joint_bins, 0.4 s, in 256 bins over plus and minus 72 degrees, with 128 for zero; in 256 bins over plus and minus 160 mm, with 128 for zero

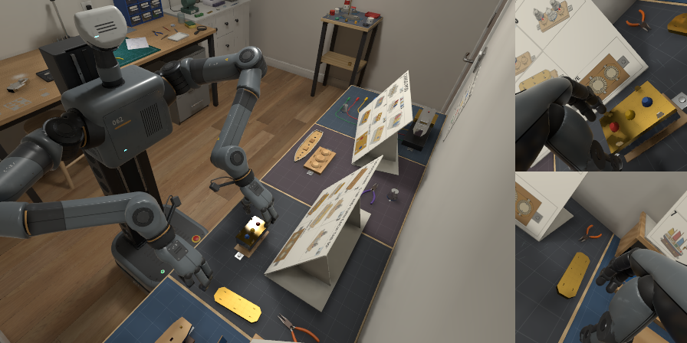R joints 58 84 -62 125 55 -61 64, 583 -232 925, 1 -1 -100, 100 3 1, 60, tips 17 9 124, 27 85 125, 6 85 125, -13 40 66. L joints 102 51 -109 114 56 -62 98, 590 46 883, -1 8 -100, -100 -2 1, 61, tips 17 -8 123, 27 -86 125, 6 -85 125, -13 -40 67. Torso joints 568. Base. Camera 917 -446 1658, -40 59 -70, 81 59 3

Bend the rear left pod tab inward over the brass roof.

128 128 128 128 128 128 128 158 128 128 128 128 128 128 128 128 128 128 128 128 128 130 128 132 125 127 130 159 128 128 128 128 128 128 128 128 128 128 128 128 128 128 128 128
